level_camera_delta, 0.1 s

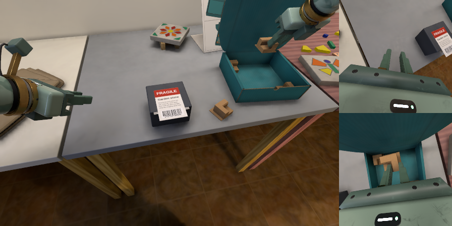R 352 265 504, -7 87 49, 99 1 13, 19. L -226 294 279, 30 71 64, 91 -1 -42, 24. Base. Head 0 52. Camera 410, 0 79 61, 100 0 0

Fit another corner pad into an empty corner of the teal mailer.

R537512517500504499498 L500500500 B500500500
